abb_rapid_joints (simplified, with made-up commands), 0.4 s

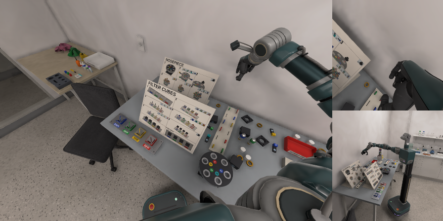R joints 77 82 -64 94 63 -77 47, 533 -504 329, 0 2 -100, 82 -57 -1, 25, tips 16 19 106, 16 75 107, 6 43 74, -10 41 66, -21 39 60. Torso joints 824. Base. Head -14 51. Camera 126 -25 680, 61 -15 -78, -24 -97 0
MoveAbsJ [76.6,81.8,-64.3,94.3,62.7,-76.5,47.4], v10, fine, tool0;
g_MoveTo 25.3;
Set_thumb [16.3,18.7,106.2];
Set_index [16.3,74.6,107.4];
Set_middle [6.1,43.4,74.2];
Set_ring [-10.0,40.5,66.1];
Set_little [-21.1,38.8,59.8];
Set_torso [824.4];
Set_base [0.0,0.0,0.0];
Set_head [-14.0,51.0];

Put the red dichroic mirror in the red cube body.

MoveAbsJ [73.1,84.5,-63.8,80.6,65.7,-68.7,36.9], v300, fine, tool0;
Set_thumb [16.0,18.2,106.2];
Set_index [16.2,74.6,107.4];
Set_middle [6.1,43.3,74.1];
Set_ring [-10.0,40.6,66.0];
Set_little [-20.9,39.2,59.6];
Set_base [0.0,0.1,0.0];
